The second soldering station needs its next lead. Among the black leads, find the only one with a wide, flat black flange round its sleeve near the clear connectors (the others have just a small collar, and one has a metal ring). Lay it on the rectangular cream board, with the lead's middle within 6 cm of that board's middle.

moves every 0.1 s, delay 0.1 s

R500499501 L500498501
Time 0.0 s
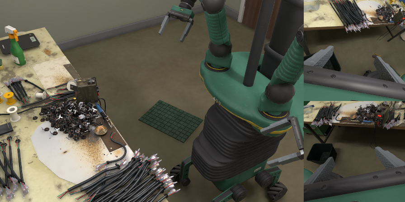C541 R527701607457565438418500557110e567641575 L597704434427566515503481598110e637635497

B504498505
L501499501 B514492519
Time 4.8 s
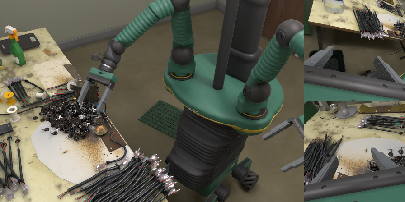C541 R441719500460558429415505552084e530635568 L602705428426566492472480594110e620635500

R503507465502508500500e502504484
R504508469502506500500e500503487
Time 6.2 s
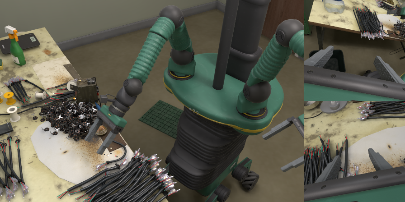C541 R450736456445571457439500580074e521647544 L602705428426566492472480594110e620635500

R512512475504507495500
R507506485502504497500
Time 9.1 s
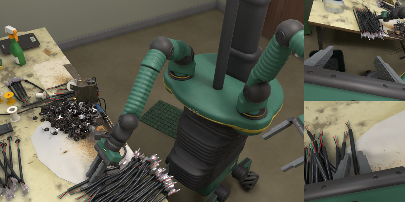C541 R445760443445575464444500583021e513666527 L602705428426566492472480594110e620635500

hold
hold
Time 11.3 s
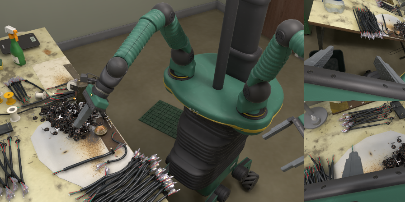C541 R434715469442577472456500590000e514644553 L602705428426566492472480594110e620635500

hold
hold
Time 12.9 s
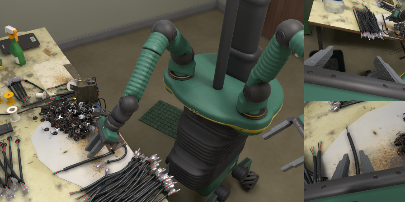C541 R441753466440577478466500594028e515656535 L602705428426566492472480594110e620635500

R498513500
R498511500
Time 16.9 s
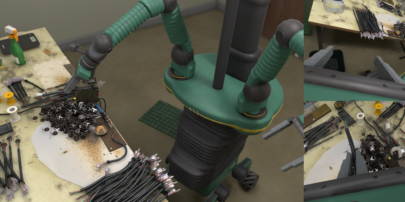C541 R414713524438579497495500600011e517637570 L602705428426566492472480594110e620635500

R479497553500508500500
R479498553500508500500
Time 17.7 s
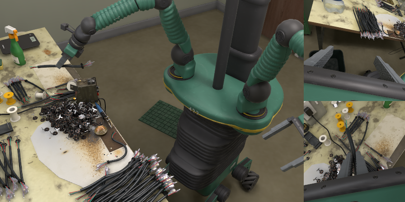C541 R397713569439578512519500598011e511638578 L602704428426566492472480594110e620635500

R483502553500507502500e486505522
R484503554500508502500e486506521
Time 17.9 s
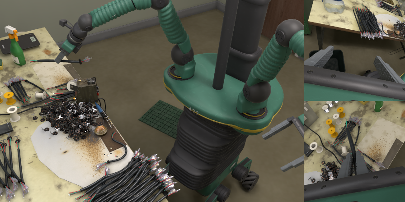C541 R394713577439578515523499597011e510639580 L602705428426566492472480594110e620635500

R484503553500508501500e485507519
R483505552500508501500e483509519
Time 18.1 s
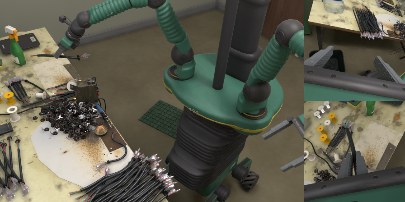C541 R390715592440577519530500595011e505641587 L602704428426566492472480594110e620635500

R482511551501508502500e481511518
R482519547501508502500e478514514
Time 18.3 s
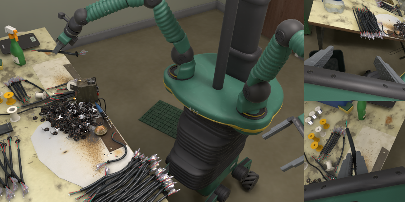C541 R387716600441577522534500594011e503642589 L602704428426566492472480594110e620635500

R483529539500506502500e476516510
R483538530e475519507
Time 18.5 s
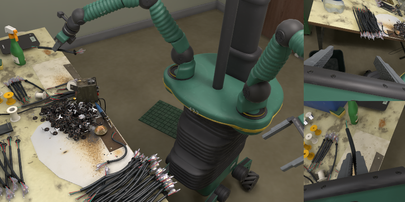C541 R382721613442577526541500591011e495647594 L602704428426566492472480594110e620635500

R484544521501501501500
R486548512501501501500
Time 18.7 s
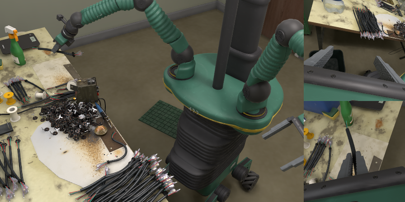C541 R378731619442576527542500591011e490652595 L601704428426566492472480594110e620635500

R487548507501501502500
R489546505
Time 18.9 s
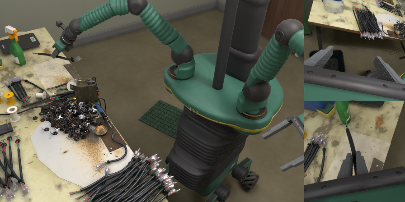C541 R375742621442576528543500590011e484657594 L601704428426566492472480594110e620635500

R492537504
R495527502500500501500
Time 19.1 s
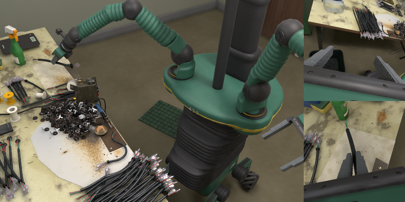C541 R373752622441576529544500590011e480662594 L601704428426566492472481594110e620635500

R498518500
R500513499
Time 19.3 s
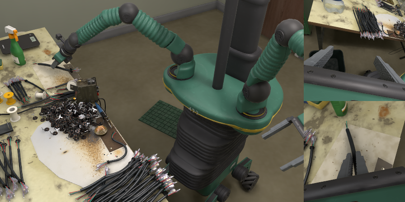C541 R372757623441575529544500590011e478664593 L601704428426566492472481594110e620635500

R501506499
R501501499500500500519
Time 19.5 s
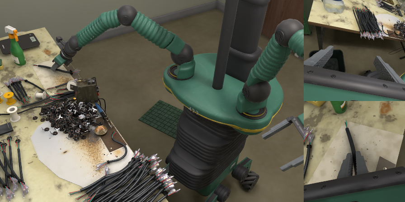C541 R372759623441575529544500590011e477665592 L601704428426566492472481594110e620635500

hold
hold
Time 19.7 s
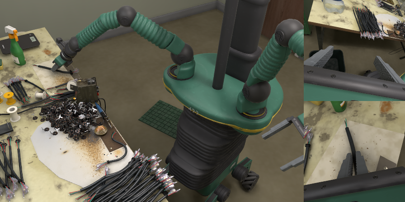C541 R372760623441575529544500590021e477666592 L601704428426566492472481594110e620635500

hold
R501495500
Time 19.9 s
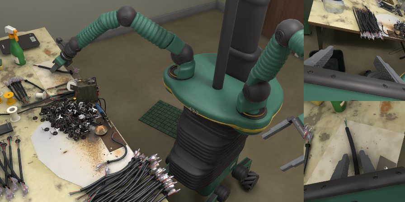C541 R372760623441575529544500590030e477666592 L601704428426566492472481594110e620635500

R501485500
R502473500500500500506
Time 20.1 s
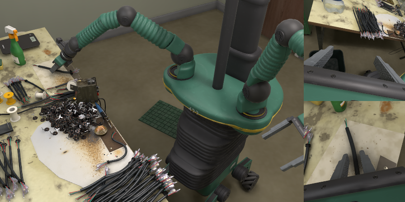C541 R372760623441575529544500590030e477665592 L601704428426566492472481594110e620635500

R507460498
R511451496500500500509
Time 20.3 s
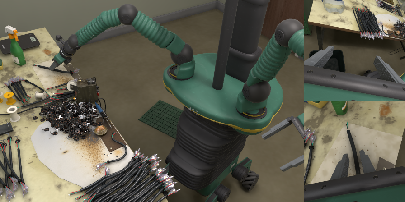C541 R372753622441575529544500590037e481660594 L601704428426566492472481594110e620635500

R513450495
R512454495500500500504
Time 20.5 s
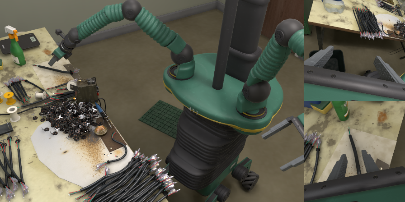C541 R374742621441575529544500590040e486655595 L601704428426566492472481594110e620635500

R510463496
R507474497
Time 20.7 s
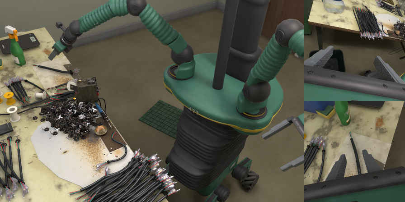C541 R377733620440575529544500590044e490651595 L601704428426566492472481594110e620635500

R504486499
hold
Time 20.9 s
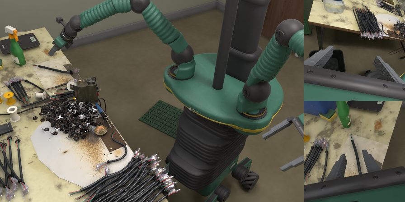C541 R378728620441575529544500590044e492650595 L602704428426566492472481594110e620635500

hold
hold
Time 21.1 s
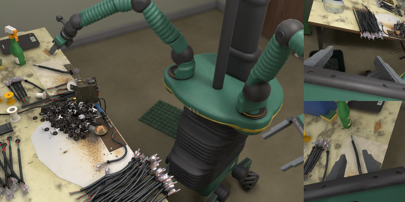C541 R378728619441575529544500590044e492650595 L601704428426566492472481594110e620635500

hold
hold
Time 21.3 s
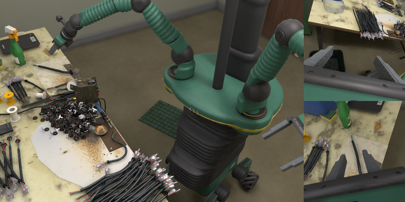C541 R378728619441575529544500590044e492650595 L601704428426566492472481594110e620635500

R502498500
hold
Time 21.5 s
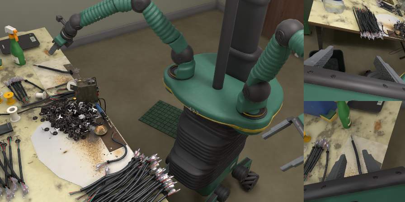C541 R378728619441575529544500590044e492650595 L601704428426566492472481594110e620635500

hold
hold
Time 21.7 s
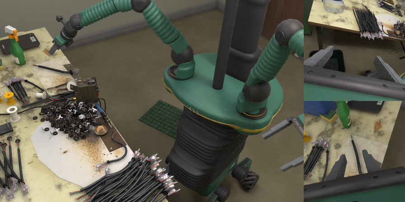C541 R378728619441575529544500590044e492650595 L601704428426566492472481594110e620635500

done
